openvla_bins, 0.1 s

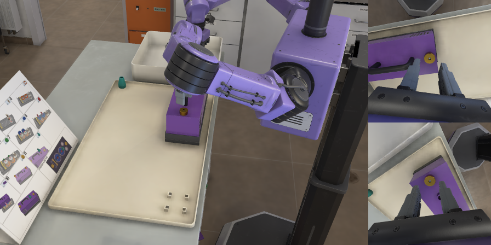R 35 -230 1422, -3 79 62, 87 32 -37, 39. L 0 -81 1231, -3 78 62, -47 54 -70, 39. Base. Camera 1742, 2 -79 -62

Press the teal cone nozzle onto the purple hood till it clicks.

128 126 126 128 128 128 105 128 126 127 128 128 128 105 128 128 128
